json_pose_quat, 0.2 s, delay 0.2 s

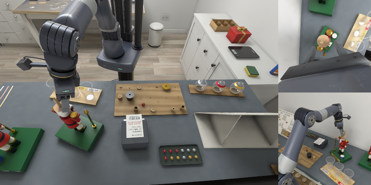R 651 72 273, 22 -26 -94, -75 -66 1, 64. Base. Camera 839 378 667, -59 -13 -79, -25 97 3
{"arm": {"position": [0.651, 0.072, 0.273], "rotation": [0.074, 0.899, -0.403, 0.155], "gripper": 0.064}, "base": [0.000, 0.000, 0.000]}

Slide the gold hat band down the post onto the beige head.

{"arm": {"position": [0.582, 0.135, 0.256], "rotation": [0.061, 0.938, -0.311, 0.139]}}
